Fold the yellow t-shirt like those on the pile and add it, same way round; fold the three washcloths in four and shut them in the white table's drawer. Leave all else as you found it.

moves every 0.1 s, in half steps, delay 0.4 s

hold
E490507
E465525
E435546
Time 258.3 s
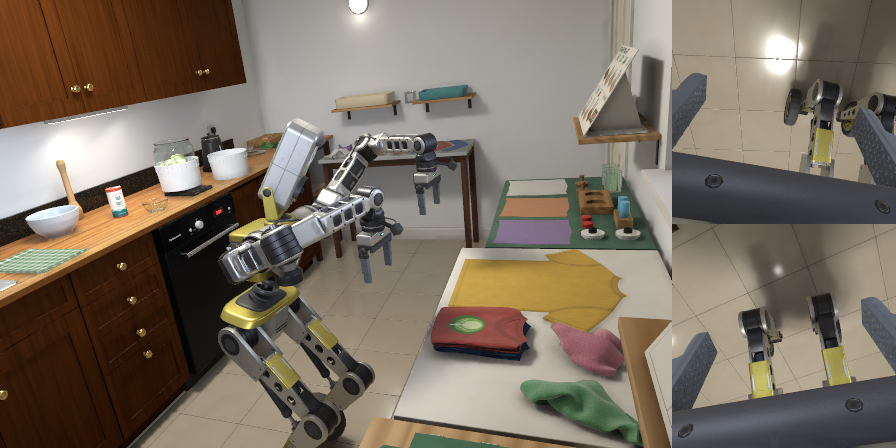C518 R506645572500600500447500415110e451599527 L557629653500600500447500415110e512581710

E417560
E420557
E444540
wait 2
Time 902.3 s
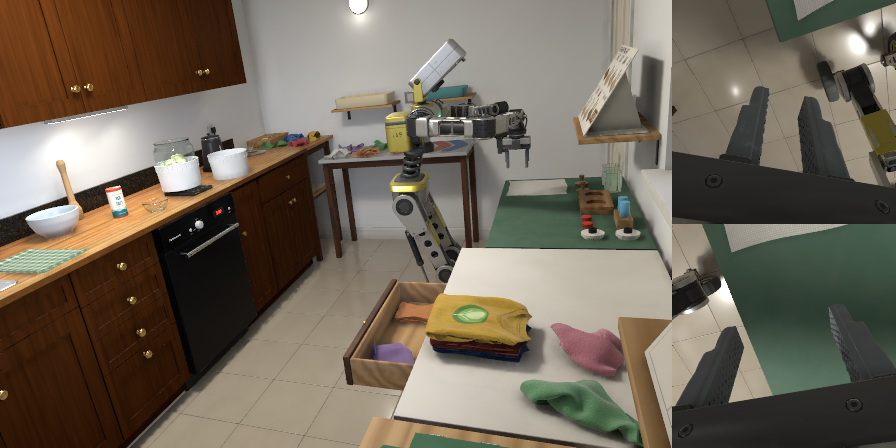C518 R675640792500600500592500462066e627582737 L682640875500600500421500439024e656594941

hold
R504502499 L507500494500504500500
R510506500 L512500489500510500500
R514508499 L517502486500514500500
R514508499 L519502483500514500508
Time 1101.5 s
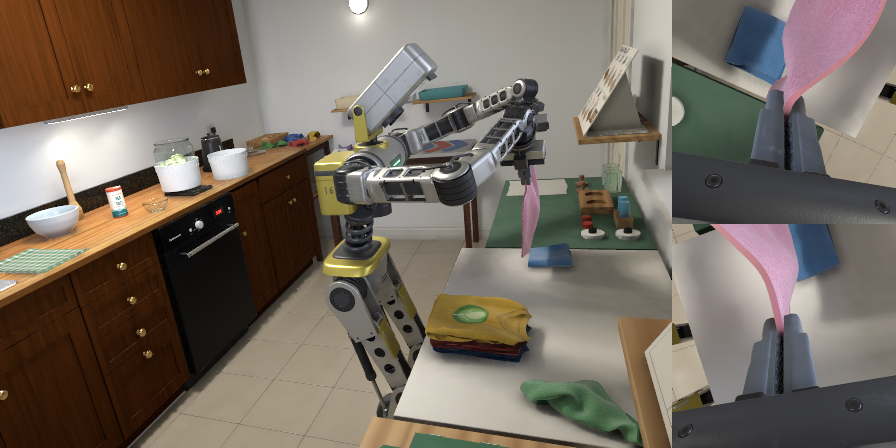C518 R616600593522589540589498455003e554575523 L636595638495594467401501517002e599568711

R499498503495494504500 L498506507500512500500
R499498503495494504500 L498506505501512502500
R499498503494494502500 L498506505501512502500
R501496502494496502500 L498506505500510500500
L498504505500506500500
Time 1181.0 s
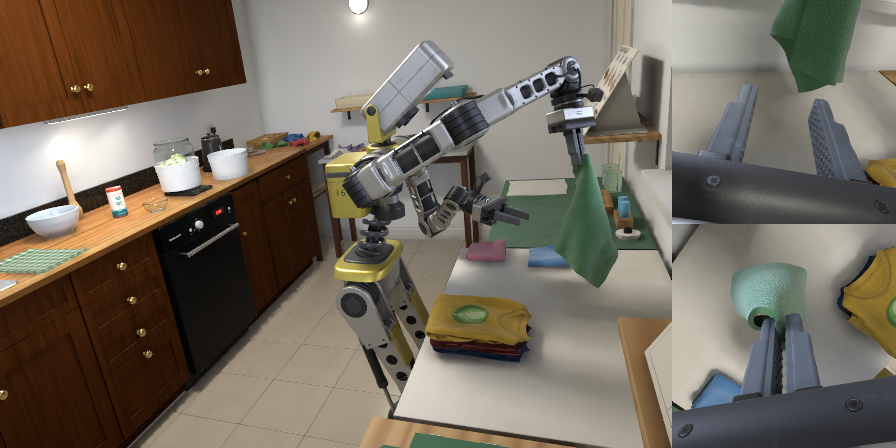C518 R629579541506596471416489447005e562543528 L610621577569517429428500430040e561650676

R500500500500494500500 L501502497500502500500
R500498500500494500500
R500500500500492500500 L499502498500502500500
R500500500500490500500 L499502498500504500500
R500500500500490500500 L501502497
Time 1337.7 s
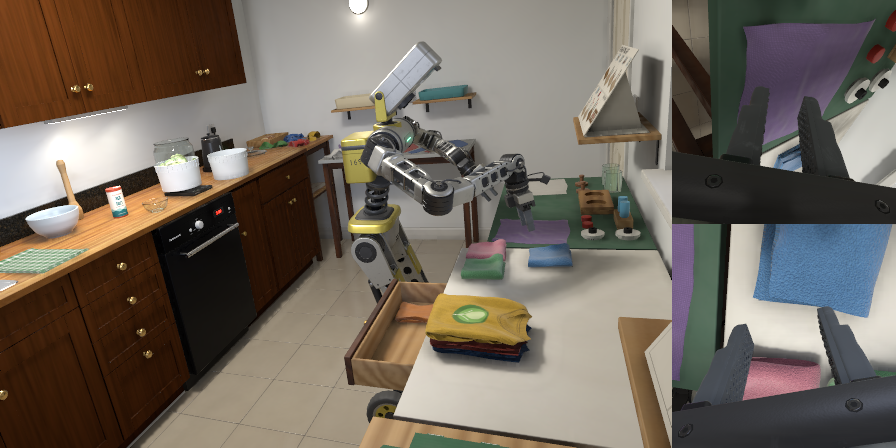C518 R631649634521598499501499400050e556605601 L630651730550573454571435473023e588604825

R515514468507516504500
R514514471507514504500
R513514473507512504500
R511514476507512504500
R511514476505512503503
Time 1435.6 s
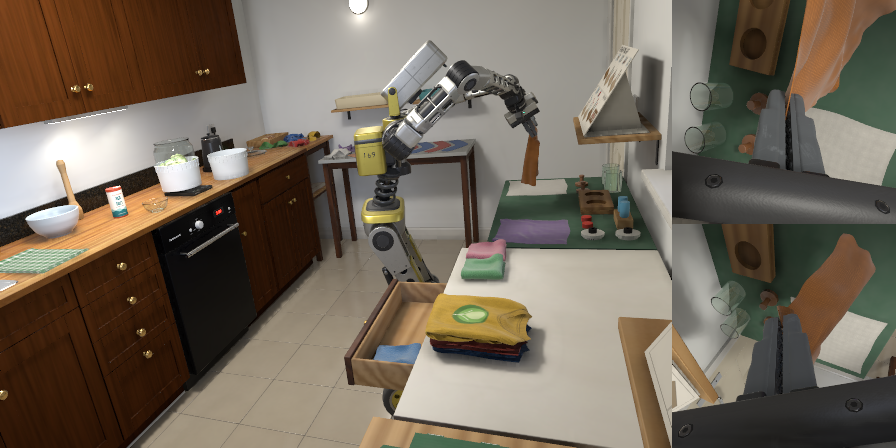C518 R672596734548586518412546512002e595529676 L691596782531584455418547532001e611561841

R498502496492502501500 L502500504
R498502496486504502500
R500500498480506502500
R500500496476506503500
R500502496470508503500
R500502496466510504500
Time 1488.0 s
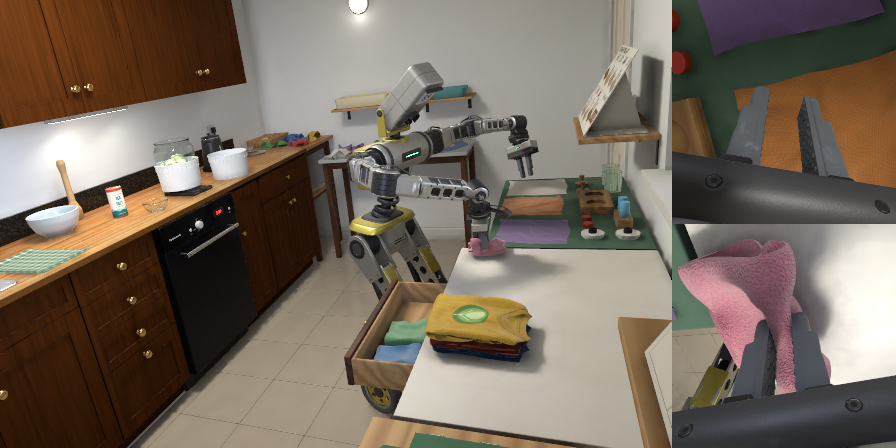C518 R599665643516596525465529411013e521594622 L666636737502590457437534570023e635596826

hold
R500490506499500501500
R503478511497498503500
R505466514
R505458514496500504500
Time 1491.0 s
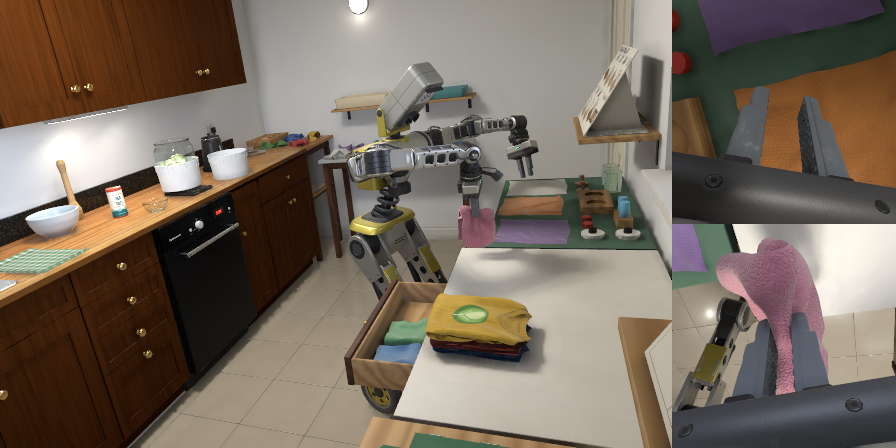C518 R593637647509598515464518408012e517578623 L666636737502590457437534570023e635595826

hold
hold
hold
hold
hold
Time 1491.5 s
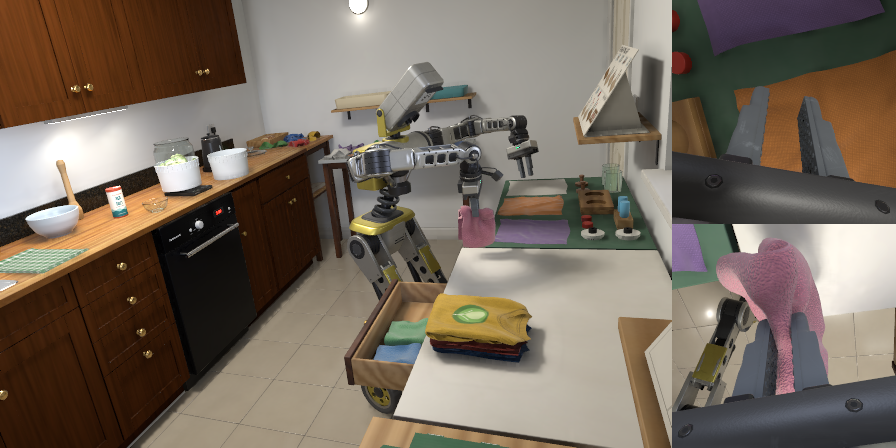C518 R593637647509598515464518408012e517578623 L666636737502590457437534570023e635595826

hold
hold
hold
hold
R492500500
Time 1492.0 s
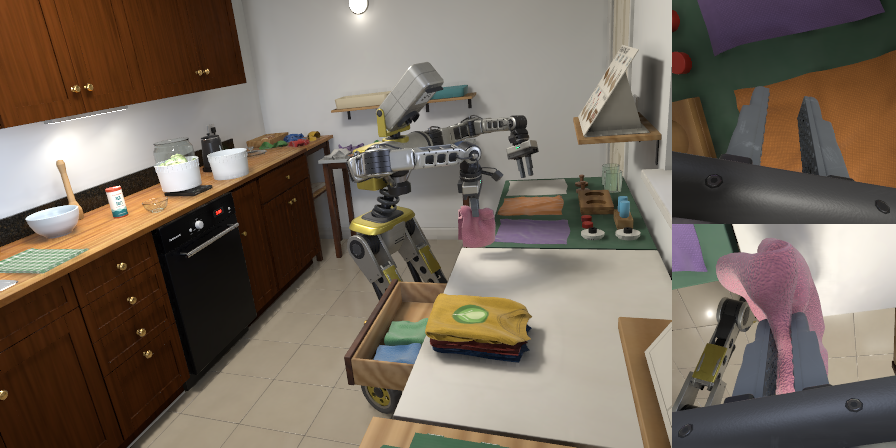C518 R593637647509598515464518408012e517578623 L666636737502590457437534570023e635595826

R483500500
R477500499
R477500499
R477500499
R476500498
R475500499
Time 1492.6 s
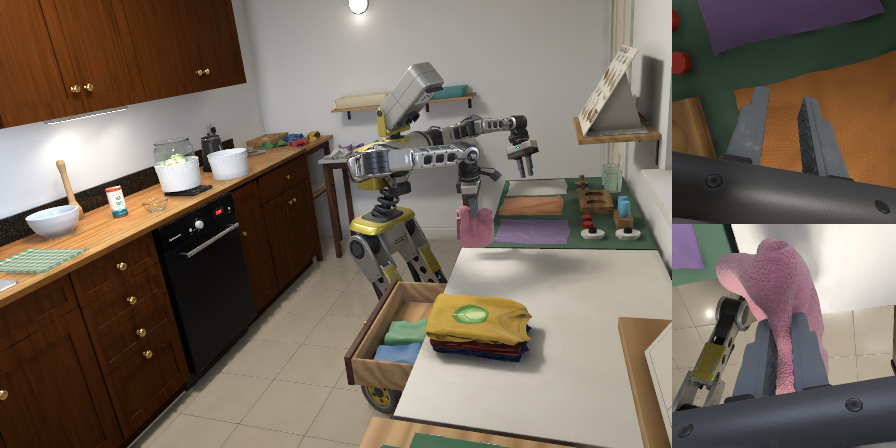C518 R591637647510598515464518408012e516578623 L666636737502590457437534570023e635595826

R475500499
R473500498499502501500
R472500499
R470500498
R468500498
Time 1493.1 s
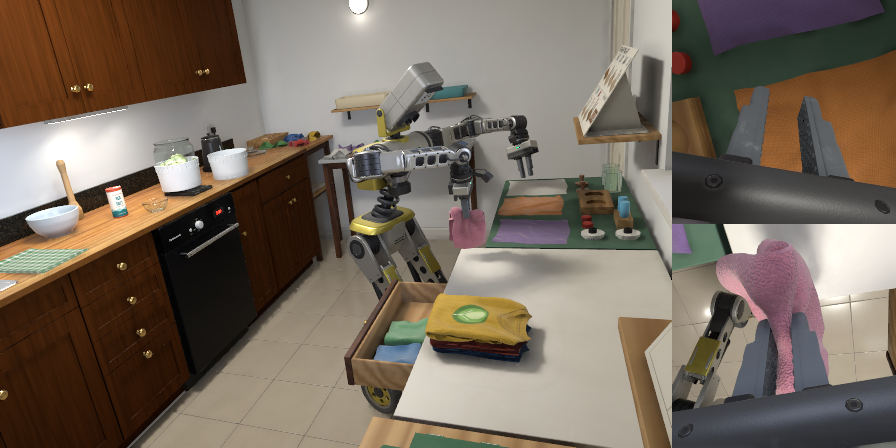C518 R585638646510598515464518408012e509579622 L666636737502590457437534570023e635595826

R465500498500500500500
R465500498
R463500496e462500503
R463500496
R460500496
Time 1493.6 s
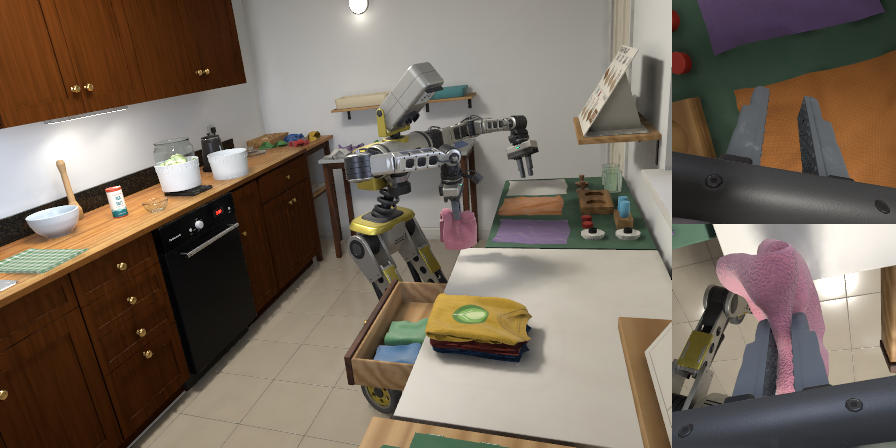C518 R577638646509598515464517408012e502580621 L666636737502590457437534570023e635595826

R458504496
R452512496
R449518496
R451526495
R455532493
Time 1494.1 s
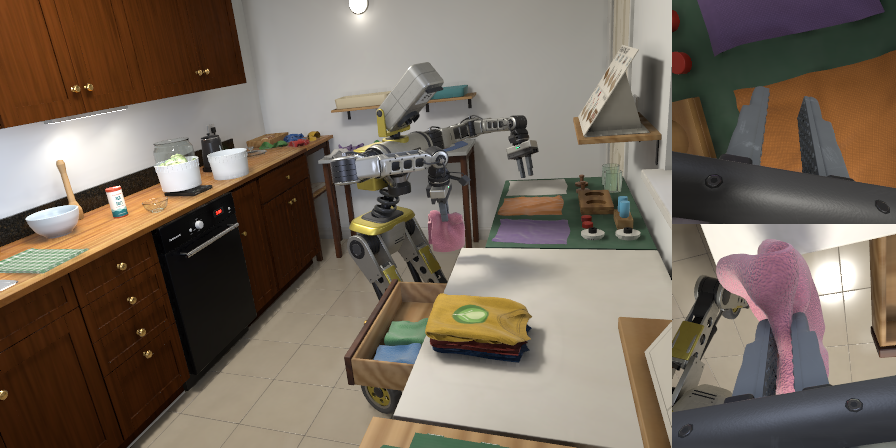C518 R567638645510598515464517408012e491581622 L666636737502590457437534570023e635596826

R465538489
R478540485
R485548484
R489554483
R492558483
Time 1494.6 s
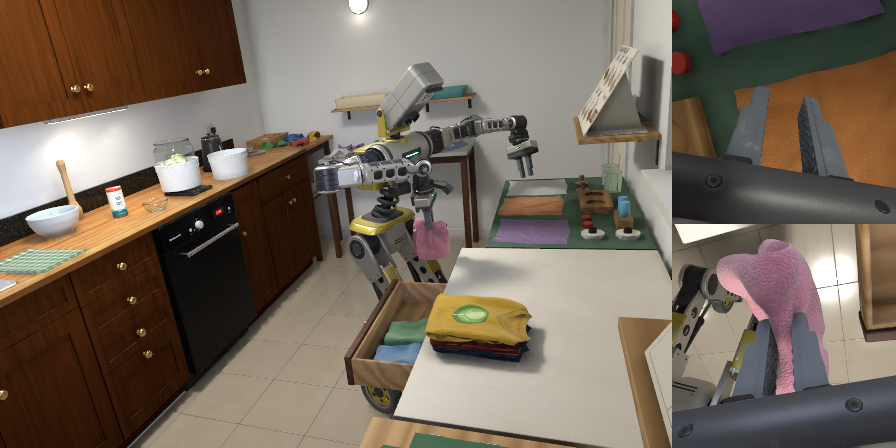C518 R554643644510598515464517408012e477587625 L666636737502590457437534570023e635596826

R492556480
R489546471
R485534464503502497500
R483528456506502497500
R480522450506500497500
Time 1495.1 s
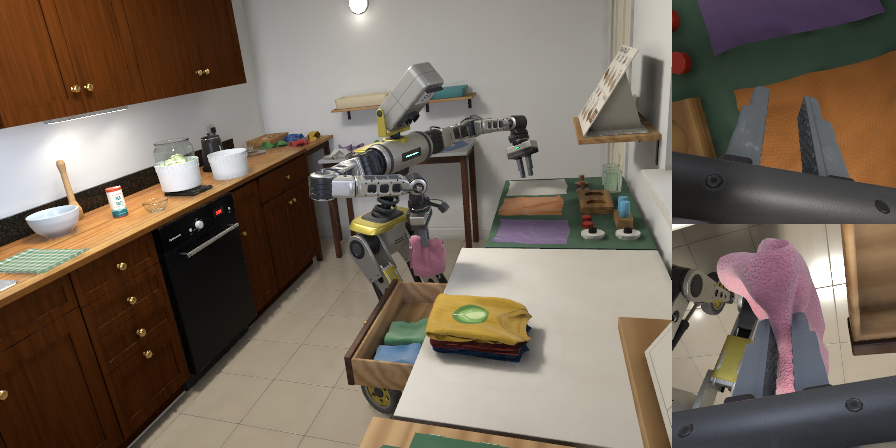C518 R549657640509598515464517408012e473592627 L666636737502590457437534570023e635596826

R481518449506500497500e488500508
R480516450506500497500e494498506
R481516451506500497500
R483518456507500496500
R484522457507500496500
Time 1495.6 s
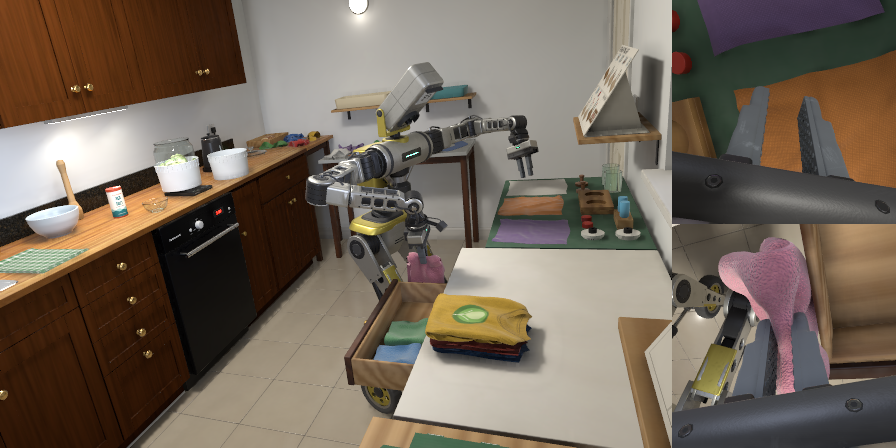C518 R545667630511598518464521409012e470595628 L666636737502590457437534570023e635596826

R485524459506502497500
R485524461504500499500
R487526466503500500500
R488526470
R489528471499500501500
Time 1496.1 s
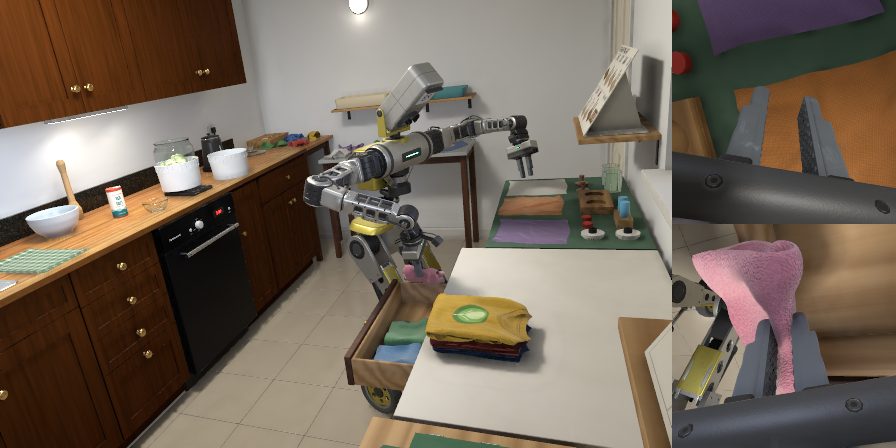C518 R540672617514596524465528411012e469596629 L666636737502590457437534570023e635596826

R491528473497500500500
R491526476496500501500
R491526479494500503500
R493526481491500503500
R493524484491500503500
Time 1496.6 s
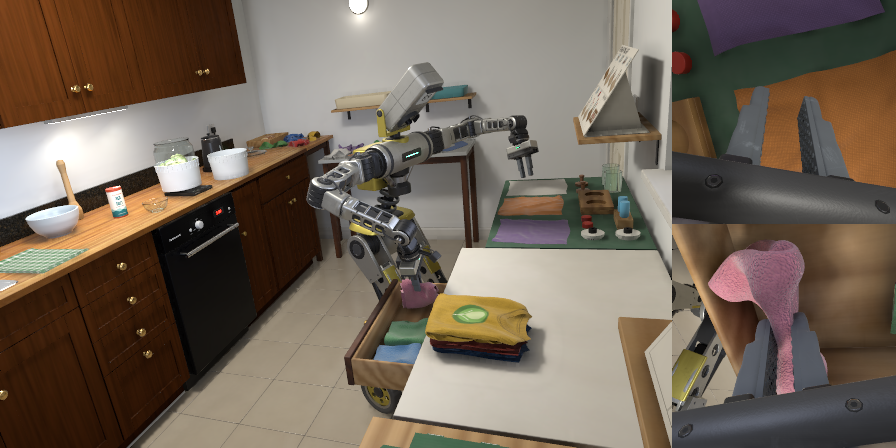C518 R536679608514596526465529411012e472597627 L666636737502590457437534570023e635596826

R493522484491500503500
R495522486493502504500
R496522487493502504500
R495522489491500503500
R496520490491500503500e511498495
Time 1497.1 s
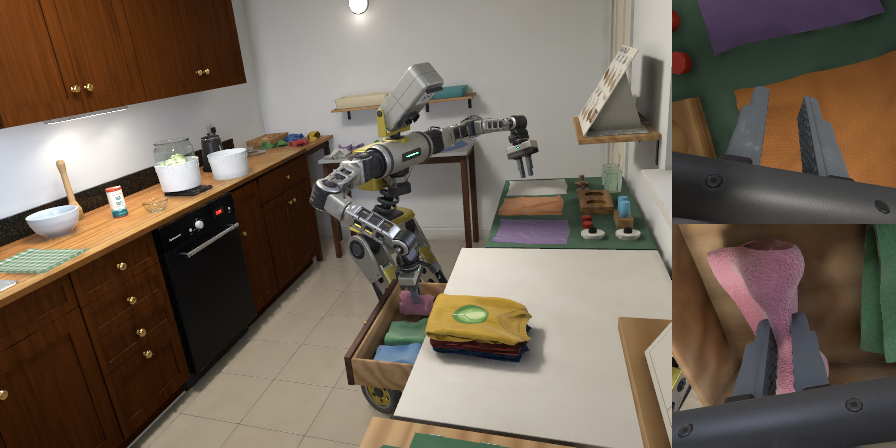C518 R534686602512597520464523410012e474599626 L666636737502590457437534570023e635596826

R496518490491500503500
R497516489491500503500
R497518491493500504500
R497518491494500503500
R497512494496500501500
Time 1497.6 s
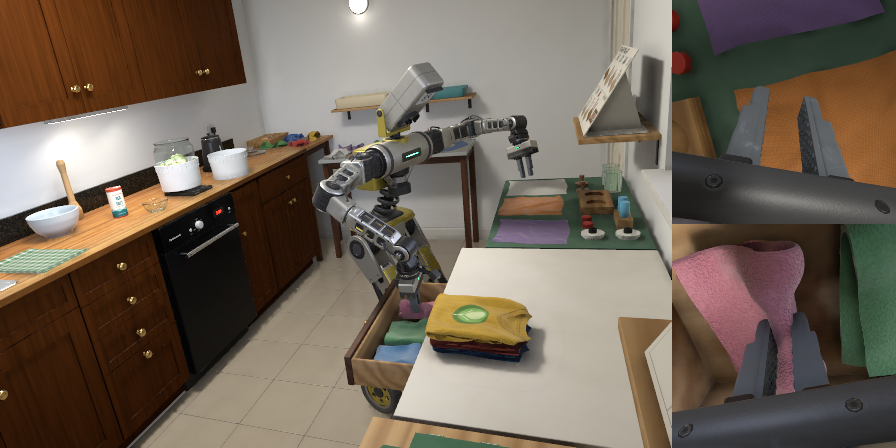C518 R533692599510599514463516408012e477600625 L666636737502590457437534570023e635596826

R499504499
hold
hold
R496502498499500501510
R494504497496500504520
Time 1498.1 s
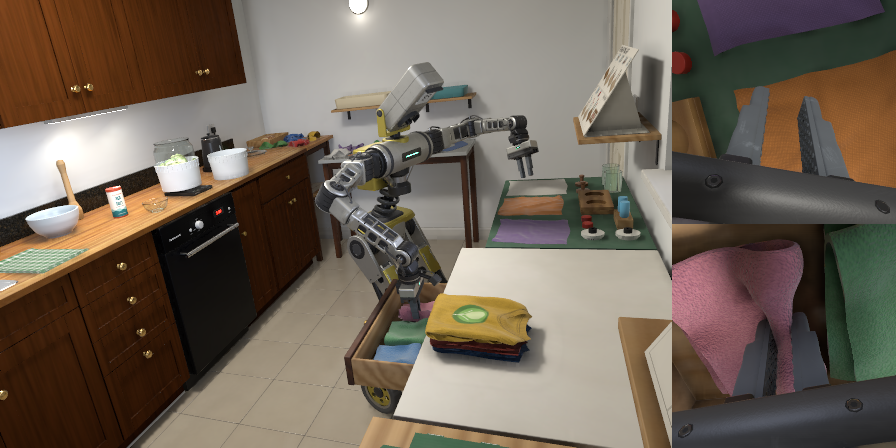C518 R532696596508599508463510408012e478600624 L666636737502590457437534570023e635596826

R494502494493500504500
R499498493493500504510
R496498493493502504500
R499496493493500501500
R499492496496500501500
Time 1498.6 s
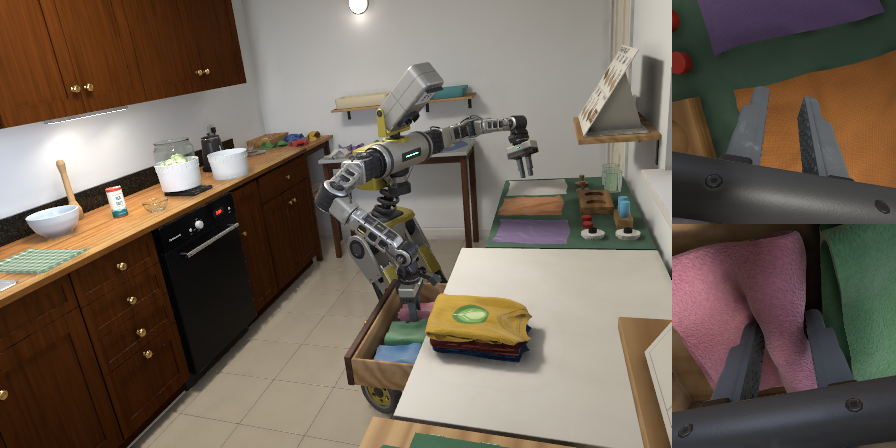C518 R531697596506600506463508407032e478600624 L666636737502590457437534570023e635596826

R499490499
R499484499
R500474497
R500462497
R499454499
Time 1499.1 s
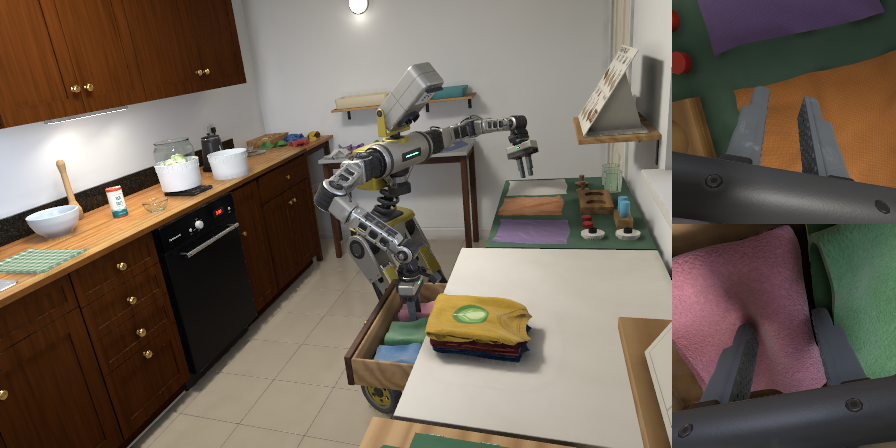C518 R531695595504600501463502407042e478600625 L666636737502590457437534570023e635596826

R497444500
R493436501499500499500
R483432497497500494500
R470434495496500490500
R456442497495500483500
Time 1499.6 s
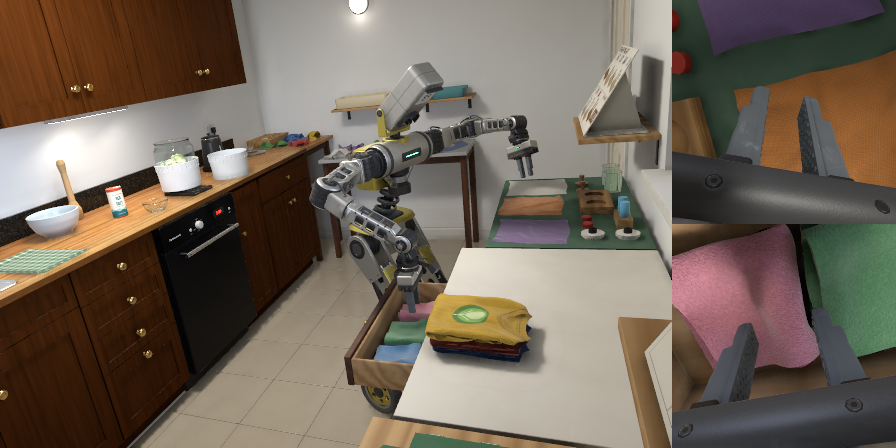C518 R530686594504600501463502407042e474597626 L666636737502590457437534570023e635596826

R449454499493500479500
R465474501495500486500
hold
hold
R500502500500500500500
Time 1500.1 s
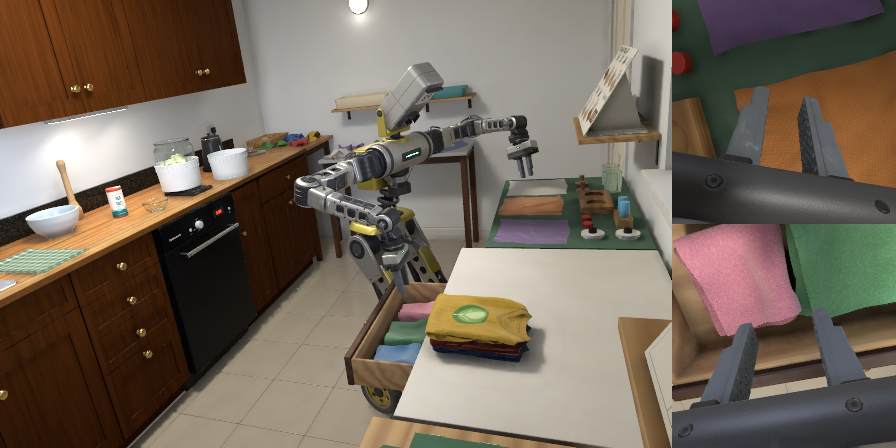C518 R523669594514599496463502407042e460596634 L666636737502590457437534570023e635596826

hold
R500500497
R496500484497500503500
R492500472496500504488
R490502460494500506500
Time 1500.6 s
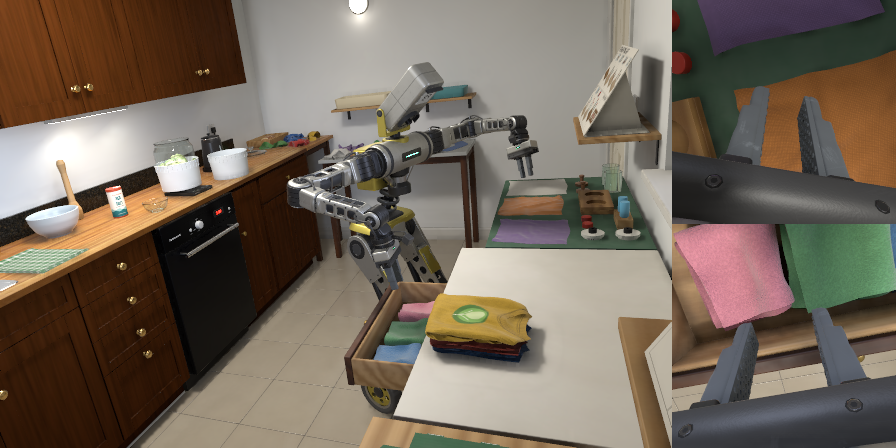C518 R520666594518598494463502407042e454598640 L666636737502590457437534570023e635596826

R488504453493500507491
R486508444491500508500
R483510436488502511479
R481514430487502512500
R479518426487500512500e539492471
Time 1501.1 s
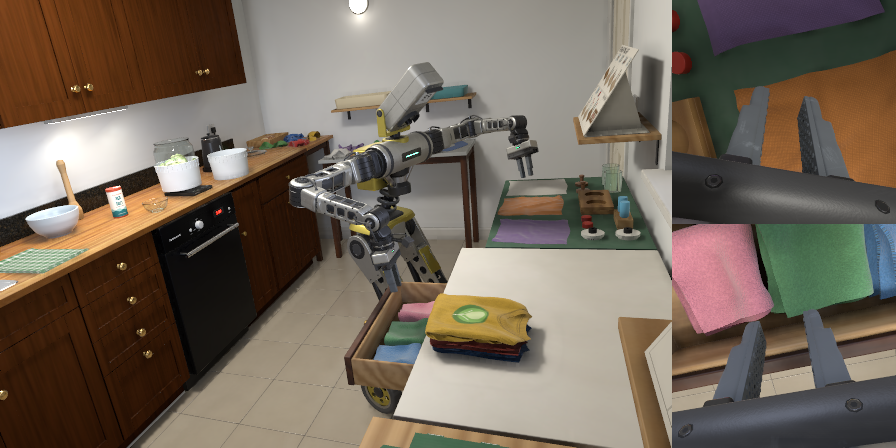C518 R518667587515598491463497407021e455597638 L666636737502590457437534570023e635596826

R478522422486500514500e546490473 Le500496500
R477528420486502514500
R477536420487502512500
R476544423487502512500
R480548436487500510500
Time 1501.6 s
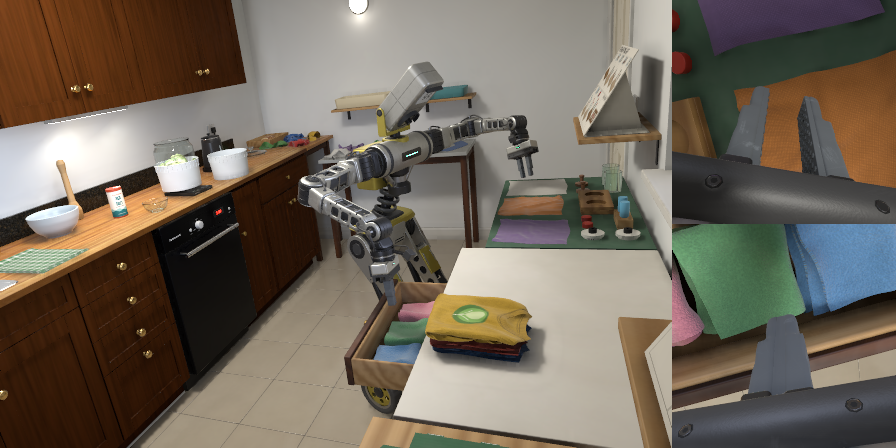C518 R513671568504598481463484408000e464596632 L666636737502590457437534570023e635595826

R484548452488500508500
R489544469491502505500
R496540482494502503500
R496538490
R497534494
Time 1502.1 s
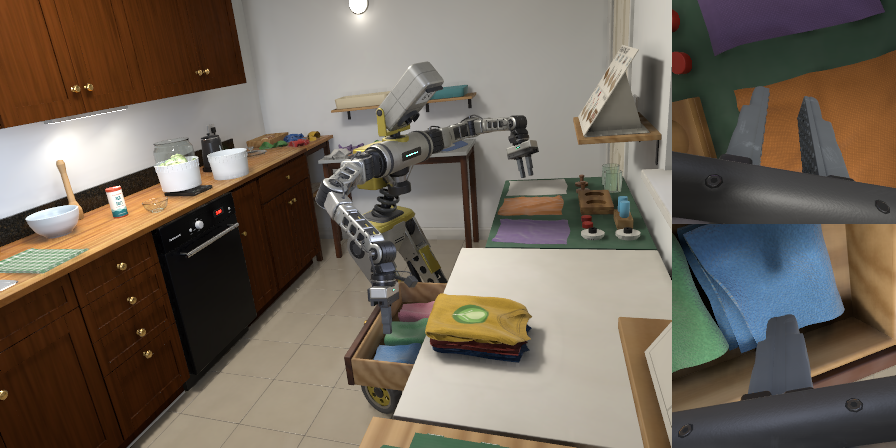C518 R506682549493595470465470411000e479598624 L666636737502590457437534570023e635595826

R499520499
R500506500
hold
hold
hold
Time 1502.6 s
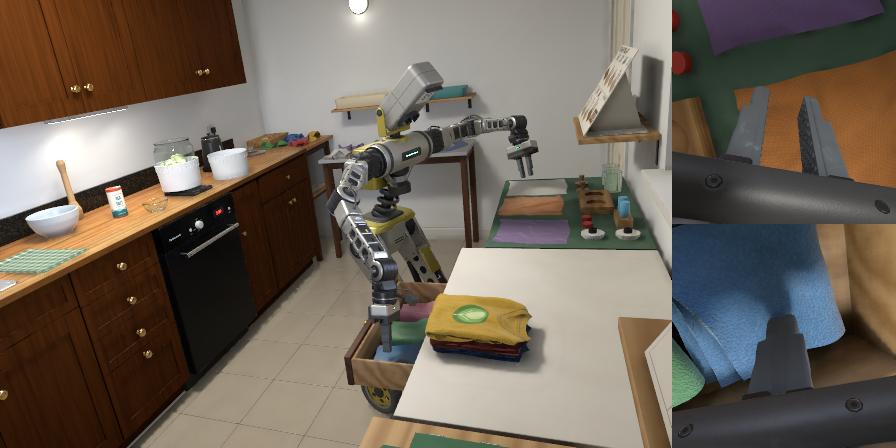C518 R505692545491594467465466413000e487605622 L666636737502590457437534570023e635595826

hold
hold
hold
R500498500
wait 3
R500502500
R500506500
R500510500
R500510500
R501510499
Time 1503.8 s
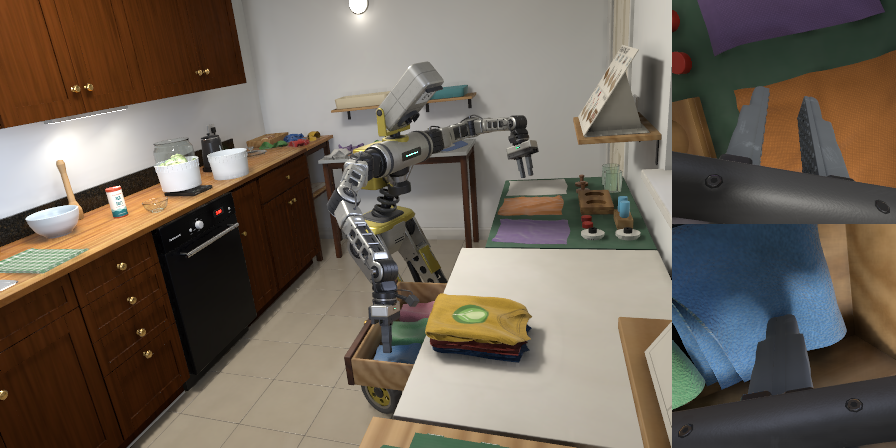C518 R505692545491594467465466413000e487606622 L666636737502590457437534570023e635595826

R501510499
R500510500
R499510501500500503500
R500510500
R500510500
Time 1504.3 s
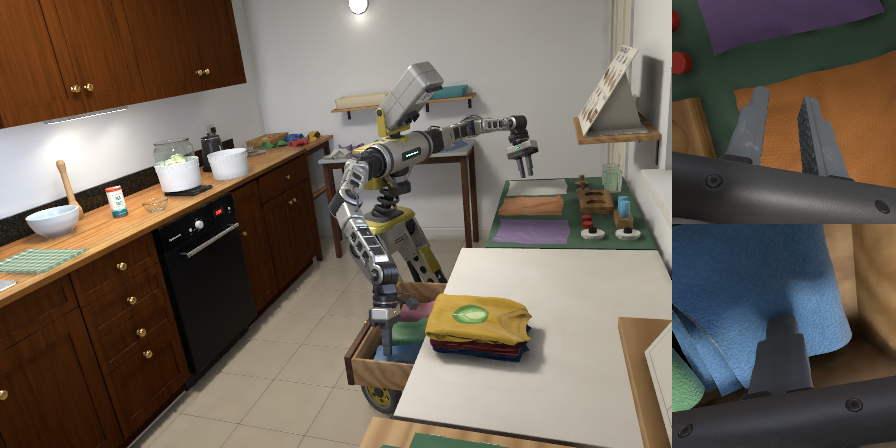C518 R505694545491594467465466413000e488607622 L666636737502590457437534570023e635595826

R500508500
hold
hold
hold
R500500503
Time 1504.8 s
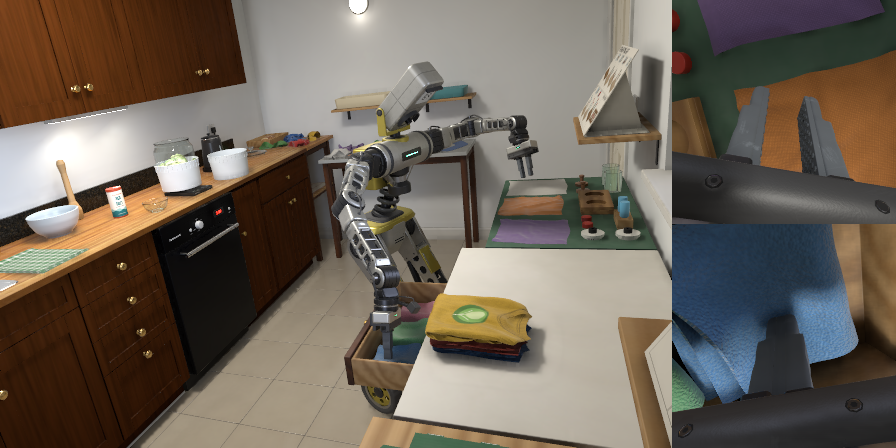C518 R505697545490594467465465413000e490609622 L666636737502590457437534570023e635595826

R501502504
R501502507501498499500e497490497
R503502509
R504500507
R503502506
R501502504
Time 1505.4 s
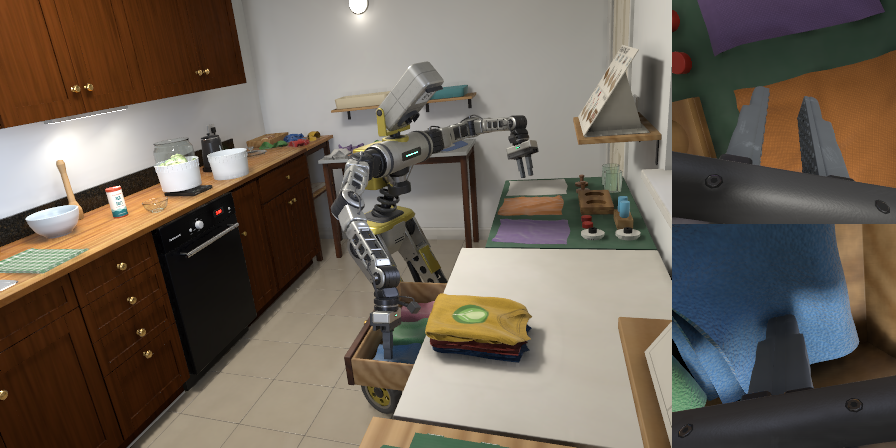C518 R505697545490594467466465413000e490609622 L666636738502590457437534570023e635595826

hold
hold
R501500501500502500500
R501498501
R501496501
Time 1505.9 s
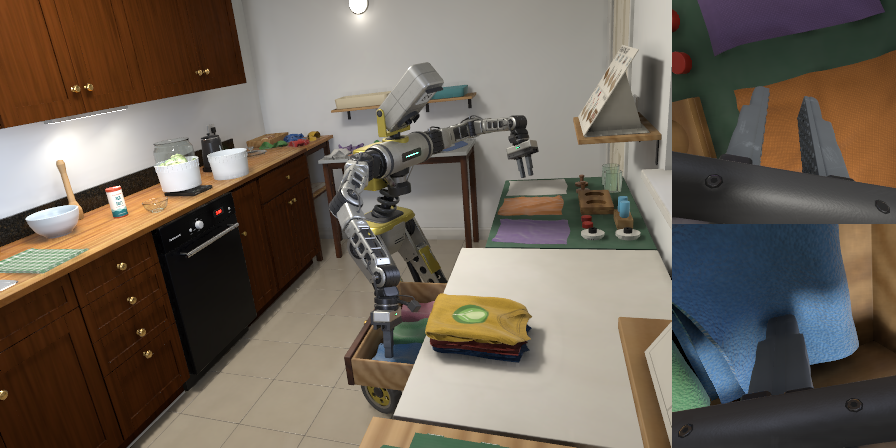C518 R506697547491594467466466412000e489607622 L666636738502590457437534570023e635596826

R501496501
R501498504
R501500507
R503500506
R503500506
R503500506
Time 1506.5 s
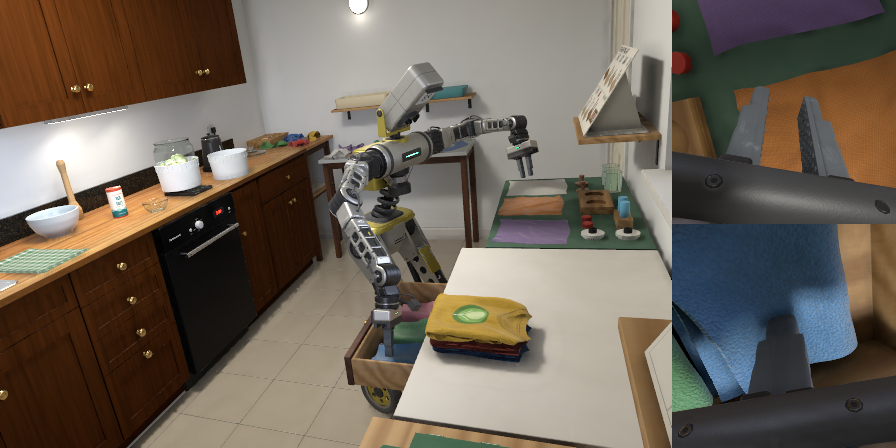C518 R506696547490594467465466413000e488606622 L666636737502590457437534570023e635596826

R503500506
hold
hold
hold
R500488503
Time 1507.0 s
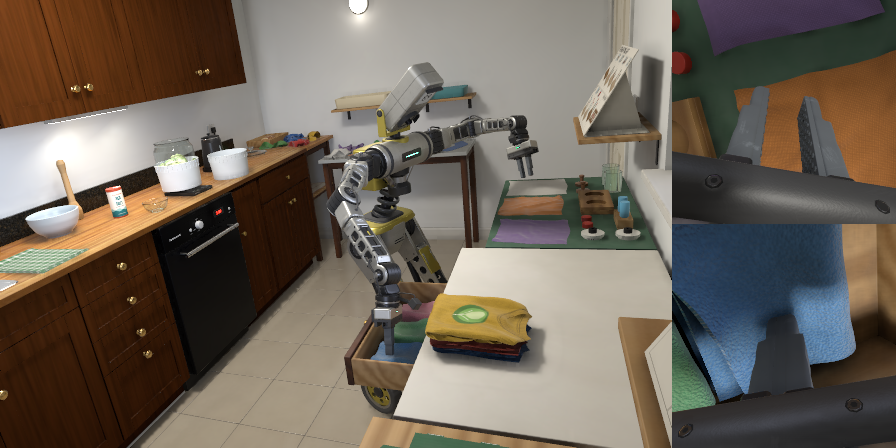C518 R507696549490594467465466413000e487605622 L666636737502590457437534570023e635596826

R500474503
R500462503500500497500e472488505
R501454504503500494500
R501444513506500492500
R507436521509498489500
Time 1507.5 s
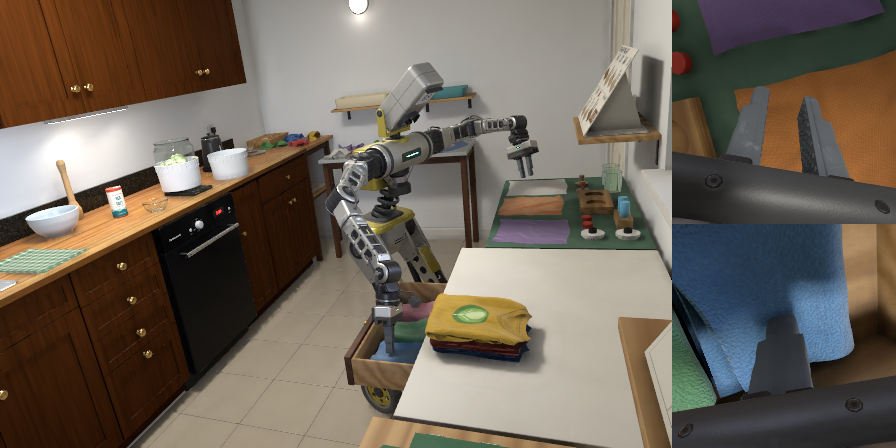C518 R507695549490594467465466413000e486604622 L666636737502590457437534570023e635596826

R506436530510498488500
R506442538513500485500
R505448545513502482500
R502456551513502482500
R499466551510502485500
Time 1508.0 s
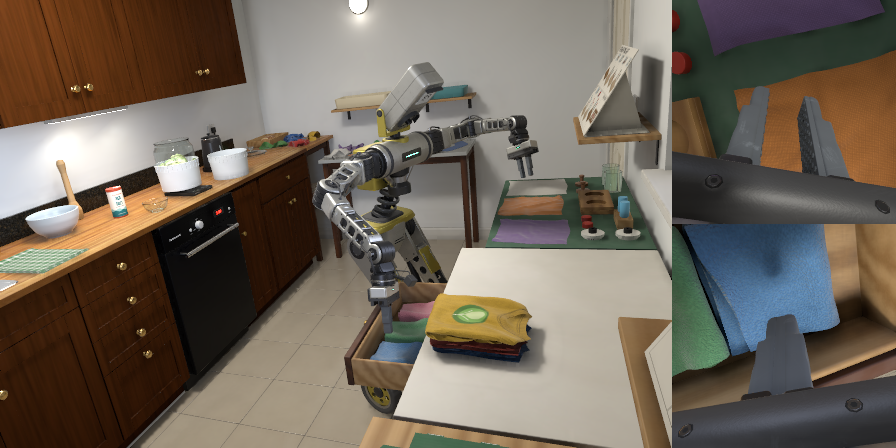C518 R508680553498596471464473411000e476599625 L666636737502590457437534570023e635596826

R499474545510502488500
R499482540509502489500
R501488533506502492500
R500494520
R500498506
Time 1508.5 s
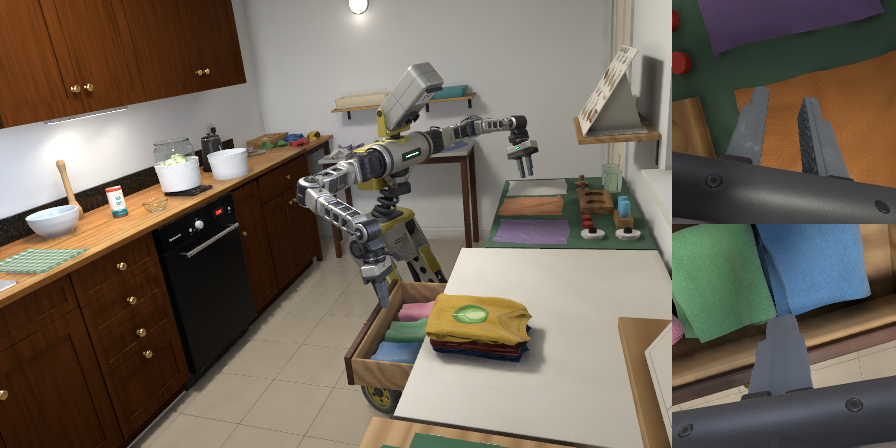C518 R508667566512597481459488410000e462596633 L666636737502590457437534570023e635596826

hold
hold
hold
R490500507500500494500
R478500515499500490500
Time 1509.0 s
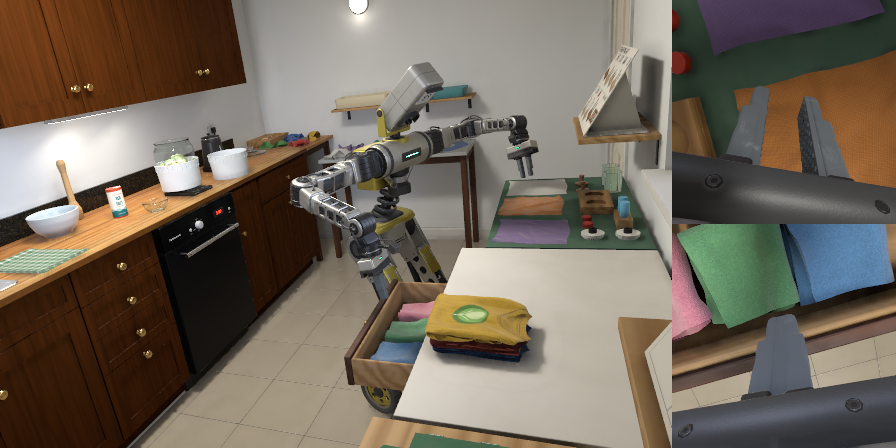C518 R508665572516597484458493410000e457597637 L666636737502590457437534570023e635596826

R471502519498500486500
R471504519496500484500
R468506522496500484500
R464508526496500482500e459516550
R460510527495500477500e456522558
R458512529494500473500
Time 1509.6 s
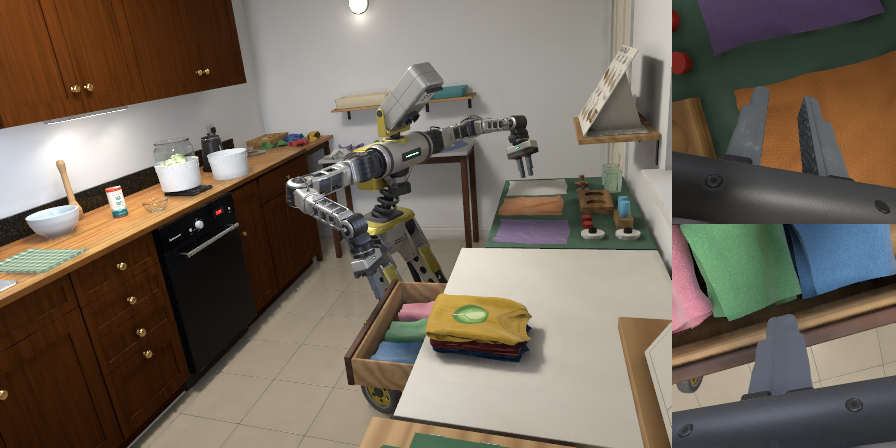C518 R505665574523596483457495410000e452598641 L666636737502590457437534570023e635596826

R458516529492500472500
R460520527491500470500
R461526526488500470500
R461532526487500469500
R466538522487502471500e493568559
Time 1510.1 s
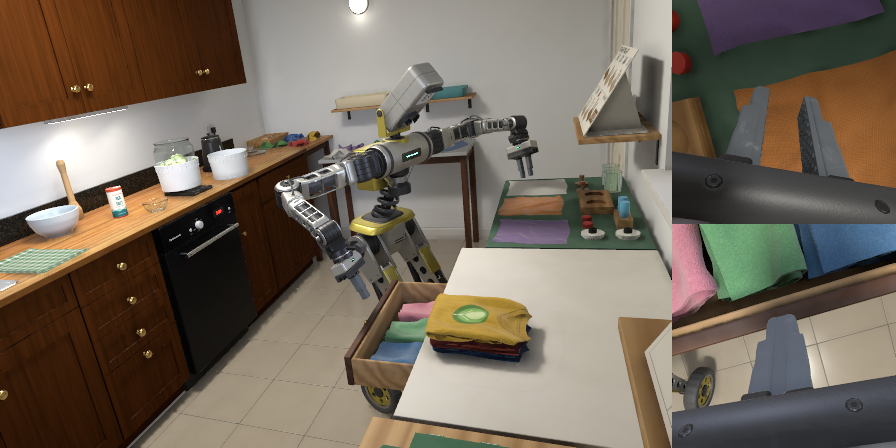C518 R495667581541589479457498410000e441602656 L666636737502590457437534570023e635596826

R471542519487502471500
R483542514488500473500
R491542511488500476500
R497542506489500480500
R500542503492500483500
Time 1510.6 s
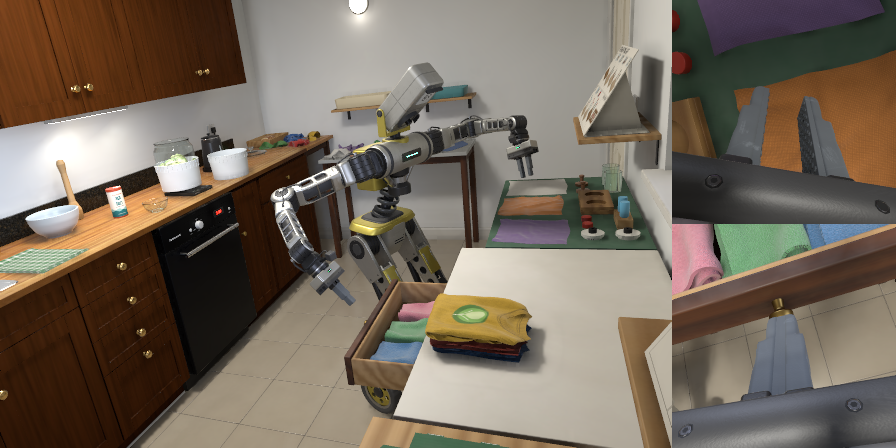C518 R485674588562573470456500410000e435614673 L666636737502590457437534570023e635596826

R501538501493500484500
R504536502493502487500
R506532500493500490500
R504528499496500490500
R503518500
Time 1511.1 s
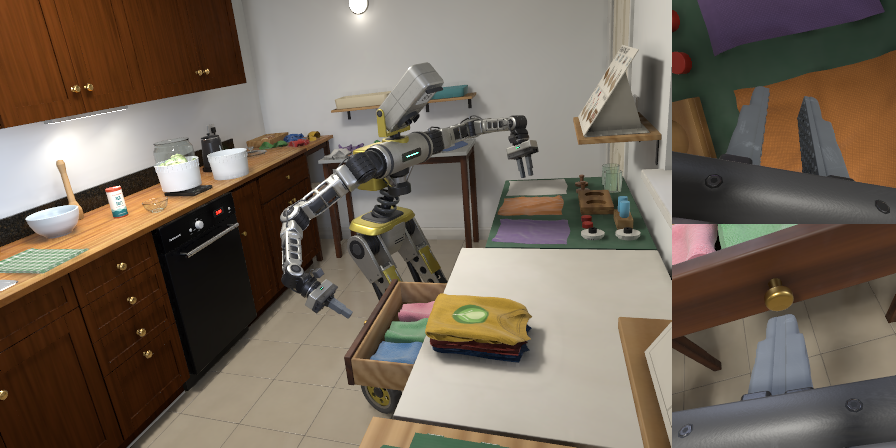C518 R482687591577552462456500410000e441632679 L666636737502590457437534570023e635596826

hold
hold
hold
hold
hold
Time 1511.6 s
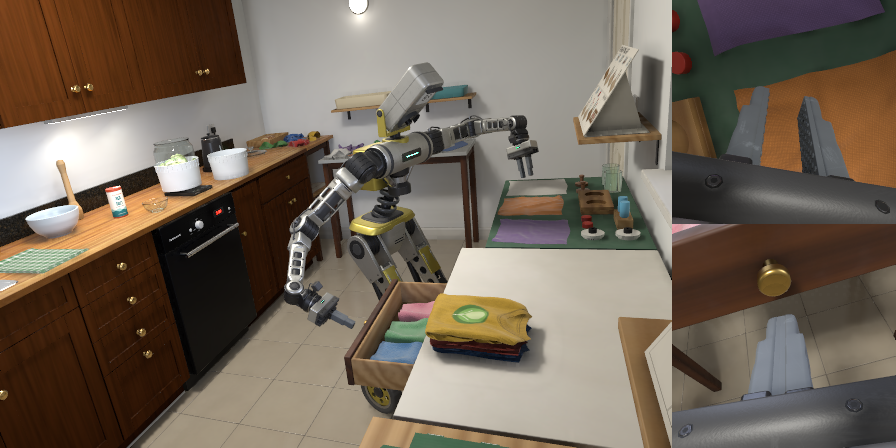C518 R483695591581542460455501411000e447641678 L666636737502590457437534570023e635596826

R500498497501494504500
R503500497501486510500
R506500497502478514500
R507500499505474517500e505484459
R507500496507478516500e511494465
R504500499505484511500e512500475
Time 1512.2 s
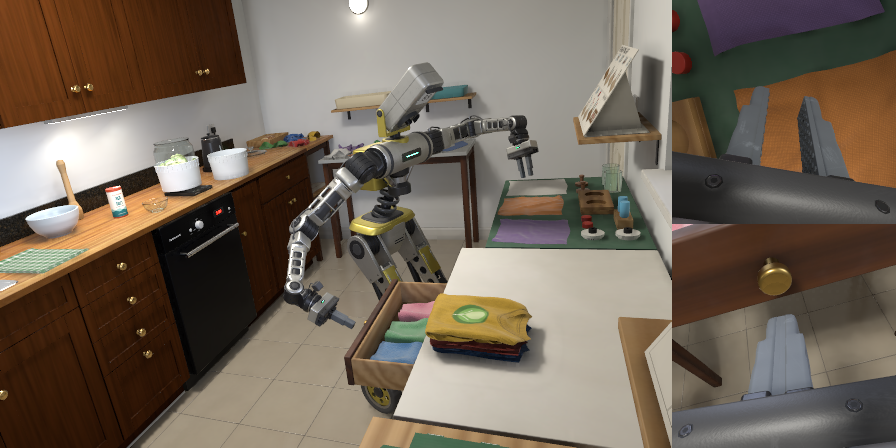C518 R483694590581544463458500409000e447641677 L666636737502590457437534570023e635596826

R503500500501490507500
hold
R500500500500500500500
hold
hold
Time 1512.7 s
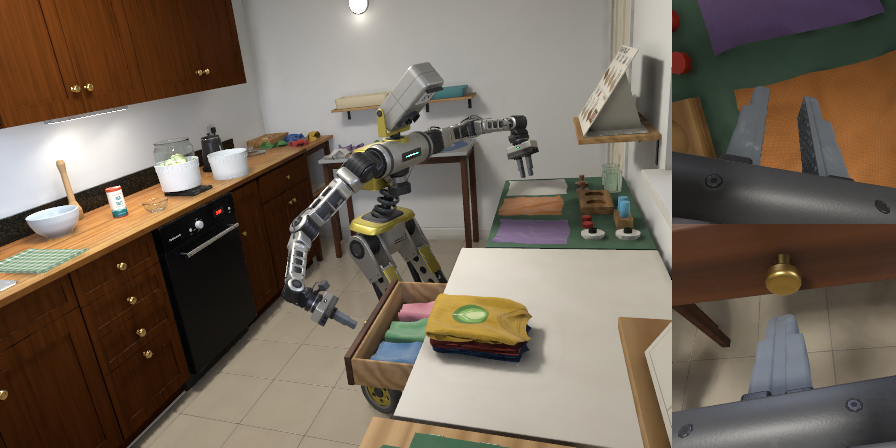C518 R485694590581556480476500403000e448638668 L666636737502590457437534570023e635596826

R497502500 B500500501
R496502501 L500500503 B500500503
R496500501500502500500 L500500506 B500500505
R493498504 L500500508500498500500 B500500507
R490500504500502500500 L500500508 B500500510
R484500504500502500500 L500500508500498500500 B500500512
R481500506500504500500 L500500508500498500500 B500500513
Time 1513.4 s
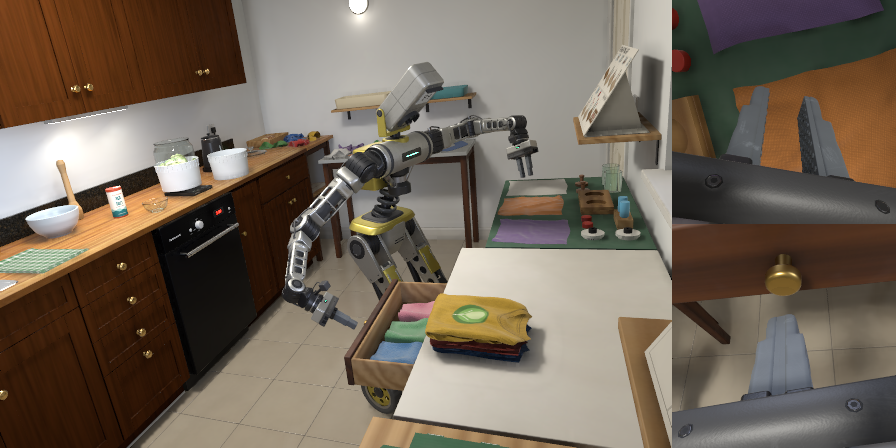C518 R485695590581556481477500403000e449638667 L666636739502590457437534570023e635596826

R477500507500504500500 L500500508500498500500 B500500515
R473500508500506500500 L501500507 B500500517
R469500510500506500500 L501500507500498500500 B500500518
R465500511500506500500 L501500507 B500500519
R462500510500506500500 L499500506 B500500521
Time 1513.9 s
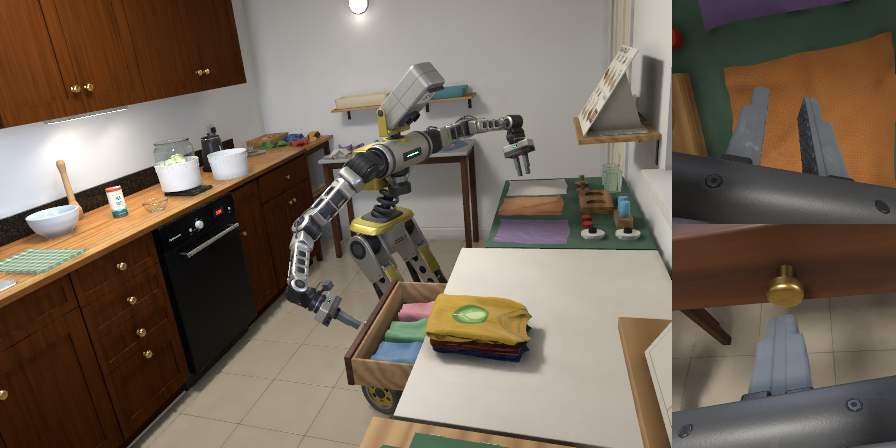C518 R487694589581556482478500402000e451637666 L666636745504590458433534566023e630596832

R460502511500508500500 L499500506500498500500 B500500522
R457502513500508500500 L499500506 B500500522
R455500513500508500500 B500500523
R453500513500508500500 L500500503 B500500524
R452500515500508500500 B500500524
